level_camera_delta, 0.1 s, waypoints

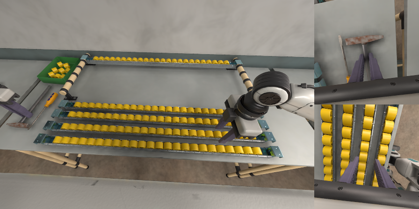R 252 463 189, 0 100 0, -6 0 -100, 47. L -631 512 306, 0 100 0, -100 0 7, 15. Base. Head 3 54. Camera 524, 0 81 58, 100 0 0

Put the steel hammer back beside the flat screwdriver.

R500500500500501501500 L500499500500500500531 B500500500 E505499
